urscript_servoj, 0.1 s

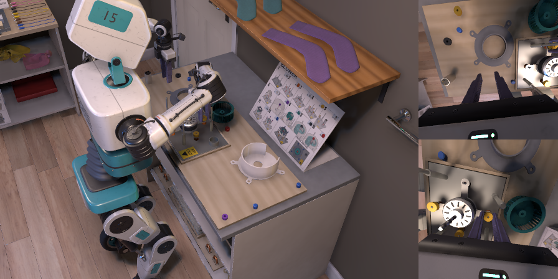R joints 106 -9 -119 73 -64 67 160, 448 83 862, 0 0 -100, 100 4 0, 24. L joints 122 71 -118 119 -80 88 -132, 380 330 946, 0 0 -100, 6 -100 0, 37. Torso joints 333. Base. Camera -227 -1247 2142, 34 64 -69, 89 -46 0
servoj([1.8437, -0.1526, -2.0691, 1.2685, -1.1158, 1.1661, 2.7900]) # right
rq_move(207) # right
servoj([2.1347, 1.2426, -2.0566, 2.0780, -1.3957, 1.5300, -2.2966]) # left
rq_move(182) # left
set_torso([0.333])
set_base([0.000, 0.000, 0.0000])

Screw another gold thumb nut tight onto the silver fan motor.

rq_move(183) # right
set_base([0.000, 0.000, -0.0003])
